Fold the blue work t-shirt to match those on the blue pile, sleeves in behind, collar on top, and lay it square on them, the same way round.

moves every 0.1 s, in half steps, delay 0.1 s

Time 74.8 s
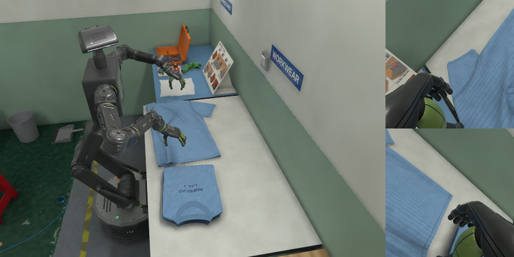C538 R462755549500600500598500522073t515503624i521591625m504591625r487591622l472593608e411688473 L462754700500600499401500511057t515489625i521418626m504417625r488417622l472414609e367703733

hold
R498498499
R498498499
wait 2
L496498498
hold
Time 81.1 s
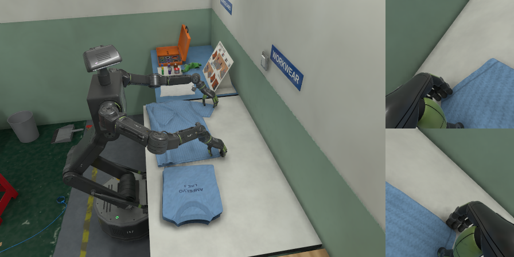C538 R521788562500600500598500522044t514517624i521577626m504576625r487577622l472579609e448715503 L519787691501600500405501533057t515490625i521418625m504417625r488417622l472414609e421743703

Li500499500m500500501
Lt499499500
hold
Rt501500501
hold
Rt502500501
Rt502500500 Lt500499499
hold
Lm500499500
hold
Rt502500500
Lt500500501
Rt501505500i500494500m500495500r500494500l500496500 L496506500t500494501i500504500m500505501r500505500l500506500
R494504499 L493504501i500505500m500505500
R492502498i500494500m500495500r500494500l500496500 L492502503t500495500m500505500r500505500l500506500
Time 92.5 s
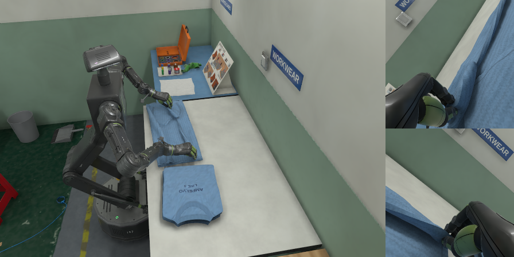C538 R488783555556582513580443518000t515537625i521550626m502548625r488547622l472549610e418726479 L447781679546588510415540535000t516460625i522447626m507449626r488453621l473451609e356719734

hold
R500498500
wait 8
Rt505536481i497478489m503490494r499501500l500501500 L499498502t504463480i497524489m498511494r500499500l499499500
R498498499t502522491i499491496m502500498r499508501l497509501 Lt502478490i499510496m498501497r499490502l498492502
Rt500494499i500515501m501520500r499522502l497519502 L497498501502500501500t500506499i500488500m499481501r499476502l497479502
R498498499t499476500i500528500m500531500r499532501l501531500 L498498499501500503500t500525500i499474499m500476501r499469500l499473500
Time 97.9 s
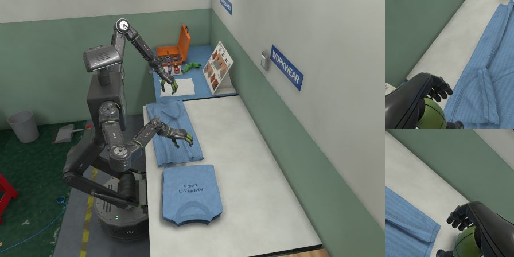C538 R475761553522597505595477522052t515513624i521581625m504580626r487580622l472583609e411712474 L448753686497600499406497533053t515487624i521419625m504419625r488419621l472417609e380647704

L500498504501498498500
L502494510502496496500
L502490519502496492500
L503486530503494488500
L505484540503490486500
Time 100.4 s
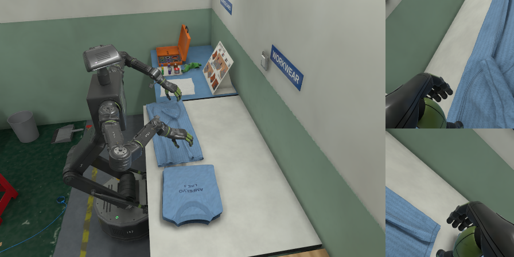C538 R475761553522597505595477522052t515513624i521581625m504580626r487580622l472583609e411711474 L456770683518598510413511549053t515487624i521419625m504419625r488419621l472417609e366715735

L506502447513532504500e552508499
L503498457513528502500e545506495
L499498466510522503500e536502495
L499498475508516502500e529502494
L499498484506512501500e520500496
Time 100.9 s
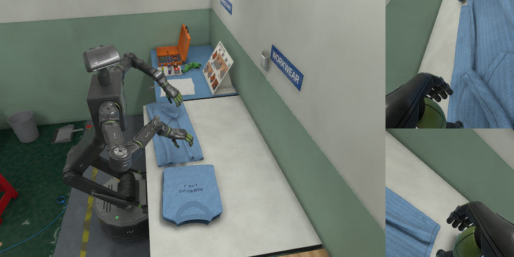C538 R475761553522597505595477522052t515513624i521581625m504580626r487580622l472583609e411712474 L457771673518597517427502568053t515487624i521419625m504419625r488419621l472417609e376716735

L499498493
hold
L500498500500500500500
hold
hold
L498512499499500502500t500508500i500492500m500492500r500492500l500492499
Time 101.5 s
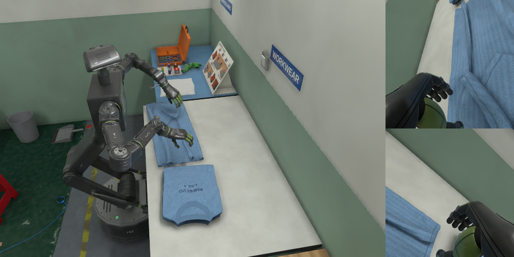C538 R475761553522597505595477522052t515513624i521581625m504580626r487580622l472583609e411712474 L457770671519597518429500571053t515487624i521419625m504419625r488419621l472417609e379716734

L498526499t500510500i500490500m500490500r500490500l500491499
L498532499497500501500
L496530498l500498499
L495528497497500501500
L494526495496500503500
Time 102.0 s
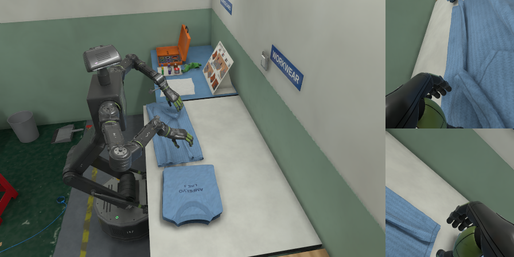C538 R475761553522597505595477522052t515513624i521581625m504580626r487580622l472583609e411712474 L457778671517597517429500571072t515497624i521410625m504410625r488409621l473409609e379718734

L494524495495500502500
L494520495
L494514495497500501500
L492510494496500503500
L488508492496500503500
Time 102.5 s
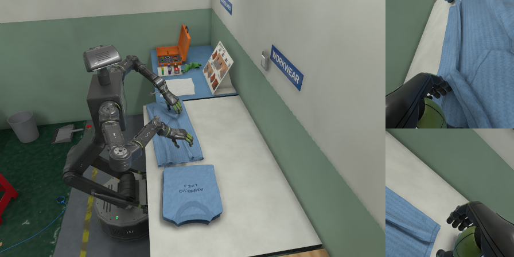C538 R475761553522597505595477522052t515513624i521581625m504580626r487580622l472583609e411712474 L455784669515598513429502571072t515497624i521410625m504410625r488409621l473411609e379720734

L486504489496500505500
L485502486496500505500
L483500485498500504500
L483500485498500504500
L482498482496500505500
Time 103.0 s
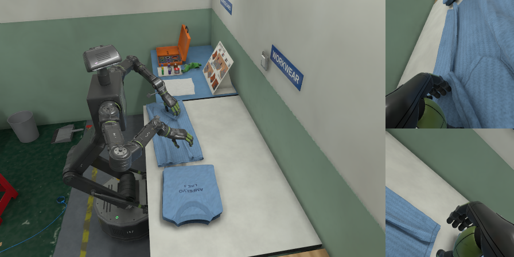C538 R475761553522597505595477522052t515513624i521581625m504580626r487580622l472583609e411712474 L451785665512599510429501571072t515497624i521410625m504410625r488409621l473411609e379721733

L480498481496500505500
L480498481497500505500
L481498480497500505500
L481498480
L480498481496500503500
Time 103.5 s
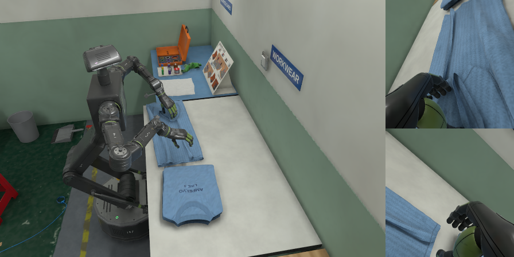C538 R475761553522597505595477522052t515513624i521581625m504580626r487580622l472583609e411712474 L446785660507599507429500571072t515497624i521410625m504410625r488409621l473411609e380722733

L480498481496500505500
L478498481495500506500
L477498480495500506500
L477498482496500505500
L479498483496500505500
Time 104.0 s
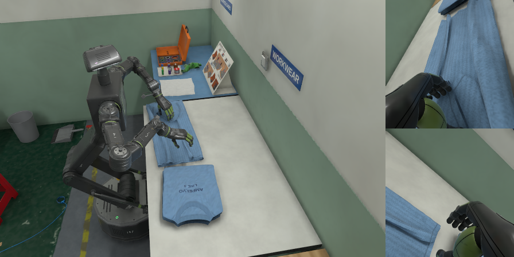C538 R475761553522597505595477522052t515513624i521581625m504580626r487580622l472583609e411712474 L440785654503600503429500571072t515497624i521410625m504410625r488409621l473411609e380723733

L484498483496500505500
L489498486496500505500
L495494487496502503500
L499490488499504502500
L501484489500506500500e514492498
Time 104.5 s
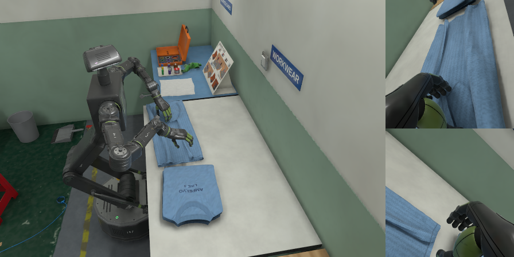C538 R475761553522597505595477522052t515513624i521581625m504580626r487580622l472583609e411712474 L437784650499600500430500572072t515497624i521410625m504410625r488409621l473411609e382724733

L503476490
L505470489500504500500
L504468491500506500500
L508468493
L507470495500504500500
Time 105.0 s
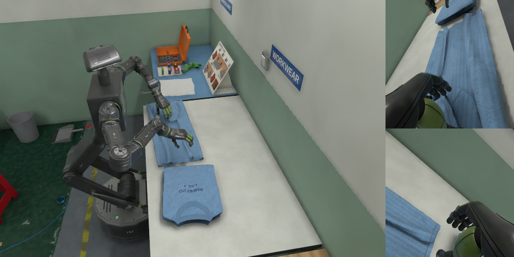C538 R475761553522597505595477522052t515513624i521581625m504580626r487580622l472583609e411712474 L438777648500600500433500575072t515497624i521410625m504410625r488409621l473411609e385721732

L504482497
hold
L500498500
hold
L500498500t500494500i500507500m500505500r500505500l499503500
R495498497499494502500 L504496495t500490500l499503500
R491500496499488502500 L507492490501502498500t500495500i500506500m500505500r500505500l499501499
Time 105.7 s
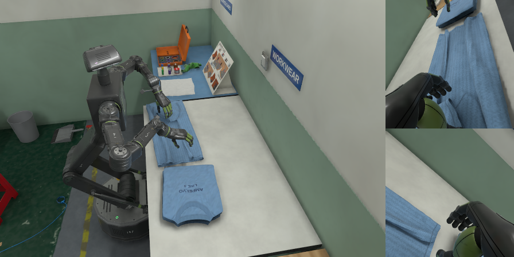C538 R475761553522597505595477523052t515513624i521581625m504580626r487580622l472583609e410712473 L439774647500600500435500576066t515494624i521413625m504412625r488412621l473415610e387721732

R487500494498486504500 L511488487t500496500i500505500m500505500r500505500l499498499
R486500493496482503500 L511488486501504498500t500497500m500505500r500505500l499497498
R486500493496480503500 L512486484501504498500m500501500l499500498
R484502492498478504500 L516486481501504498500t500487499i500507500m500502500
R484502492497476505500 L518486477501504498500t500497500i500502500l500500498
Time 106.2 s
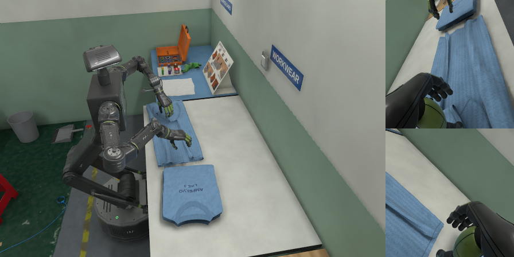C538 R471761551518598506590481538052t515513624i521581625m504580626r487580622l472583609e402710471 L443771643501600501437500577053t515487624i521420625m504418625r488419621l473418611e394721729

R482502491496474505500 L519484476501504498500t500502500i500499500
R479502492496472505500 L522484473501506498500
R478502494496470505500 L524486469502506496500
R479504492496468505500 L526490466502506496500
R479504492497466507500 L526492464502506496500e551494469
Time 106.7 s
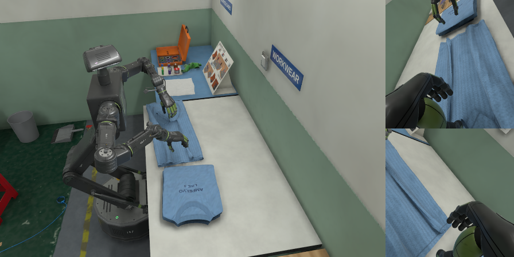C538 R466762549513599507578486561052t515513624i521581625m504580626r487580622l472583609e395710469 L449767635503600502441500581051t515486624i521420625m504419625r488419621l473417609e405722724

R478502494497464507500 L528494460501506498500e552494465
R478502496496464505500 L530496457501508498500
R476504495496464505500 L531500455502510496500
R476504495495462506500 L533500451502510496500
R478504496496466505500 L533500450500510496500
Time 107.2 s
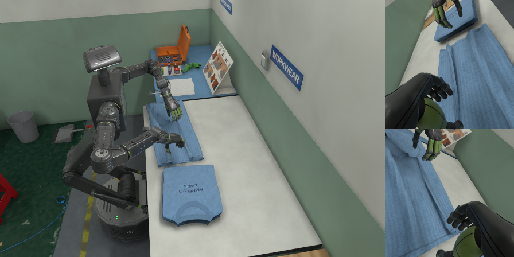C538 R460764546505600506554492584052t515513624i521581625m504580626r487580622l472583609e394710469 L457767623505600504447500585051t515486624i521420625m504420625r488419621l473417609e420722713

R478504500496470503500 L534498448500510496500
R478504500496472503500 L535500446502510496500
R478504500497474501500 L537500442502510496500
R478506500497476501500 L536500440500512496500
R478506500497476501500 L536498440500512496500
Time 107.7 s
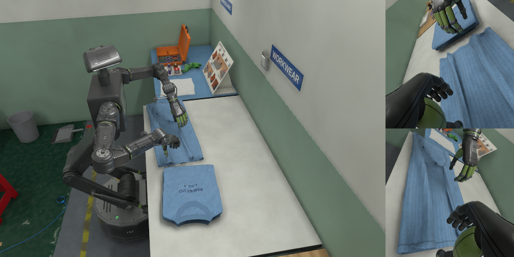C538 R454765546502600504531496595052t515513624i521581625m504580626r487580622l472583609e395710469 L467767609508600505455500589051t515486624i521420625m504420625r488419621l473417609e430723702

R477506502497478501500 L536500440500510496500
R479506503498478499500 L537500438500510496500
R480504504498478499500 L534500439500510496500e530492434
R480504504497478501500 L534500439500508496500
R480504504497480501500 L536500440500508496500
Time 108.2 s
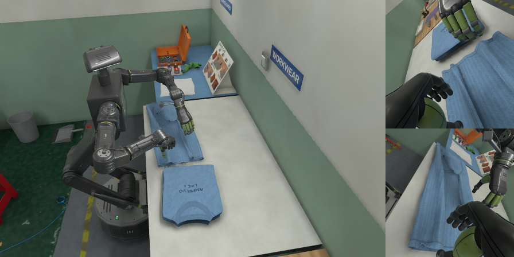C538 R449768546501600502508498600052t515513624i521581625m504580626r487580622l472583609e396710470 L478768590512599504465500594051t515486624i521420625m504420625r488419621l473417609e440722681

R483504503497482501500 L533502441502508496500
R484504506500482500500 L532500444502508496500
R486504506500482500500 L529500445500508496500
R487504505497484501500 L527500449499506497500
R488502506497486501500 L525502452499506497500
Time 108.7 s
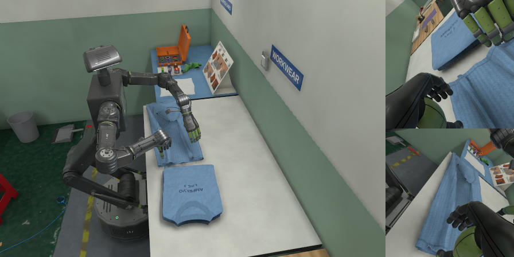C538 R445769547500600501490499599052t515513624i521581625m504580626r487580622l472583609e399710470 L487768574514599505472500596051t515486624i521420625m504420625r488419621l473417609e444723662

R488502506498488499500 L523502458499506497500
R488502506500488500500 L521500461499506497500
R491502505500490500500 L518500467499504497500
R494502504500492500500 L516500472502502496500
R494500504 L508498484501502498500
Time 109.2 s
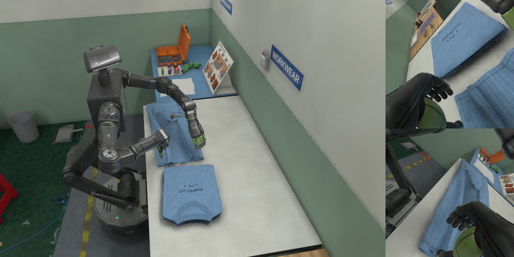C538 R442770547500600500480500598052t515513624i521581625m504580626r487580622l472583609e401711470 L493769563516599504477500597051t515486624i521420625m504420625r488419621l473417609e444723651

R496498503500498500500
hold
hold
hold
hold
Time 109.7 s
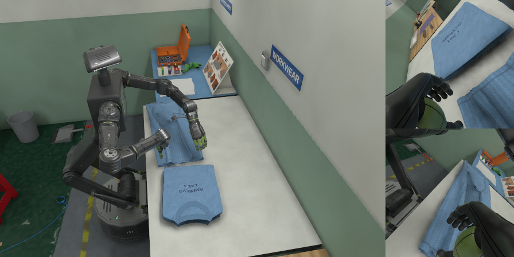C538 R442771548500600500477500597052t515513624i521581625m504580626r487580622l472583609e401711471 L495769561516599504478500597051t515486624i521420625m504420625r488419621l473417609e443723647

hold
R496496503 L498498504
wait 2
L497496501
hold
R497502501 L497500501
R496506503 L499506502
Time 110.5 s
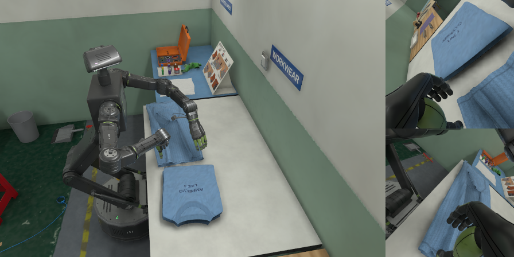C538 R442771548500600500478500597052t515513624i521581625m504580626r487580622l472583609e401711471 L495770561516599504478500597051t515486624i521420625m504420625r488419621l473417609e443723647

R498514504 L499514502499500502500
R498522504 L499520502498500504500
R498530504 L500528500497500505500
R497534505498500499500 L500534500499500506500
R497536505 L500536500499500506500
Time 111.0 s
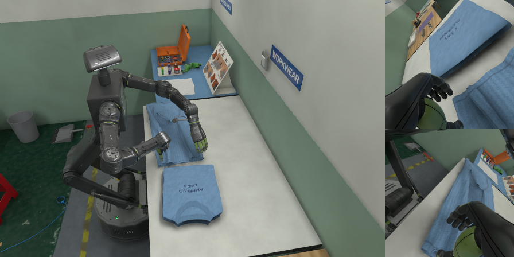C538 R442778548500600500478500597052t515513624i521581625m504580626r487580622l472583609e403712471 L495777561512599503478500597051t515486624i521420625m504420625r488419621l473417609e442727645

R497538505 L500536500499500506500
R497536505 L501534503497500505500
R497530505 L500530500498500504500
R498524504 L500524500498500504500
R499516502 L497516501
